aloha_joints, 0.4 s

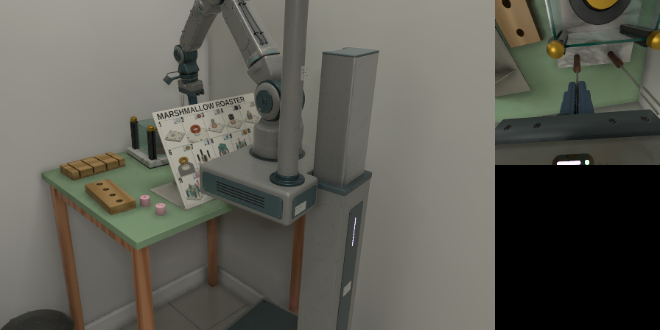R joints 10 35 -5 101 -7 44 -86, 558 -156 170, -3 -14 -99, 97 -23 1, 3. Torso joints 596. Base. Camera -640 1029 617, 57 -73 -37, -78 -62 2
[0.177, 0.612, -0.090, 1.761, -0.127, 0.767, -1.495, 0.03, 0.596, 0.000, 0.000, 0.000]

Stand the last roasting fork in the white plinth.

[0.157, 0.626, -0.117, 1.764, -0.104, 0.749, -1.511, 0.00, 0.596, 0.000, 0.000, 0.000]
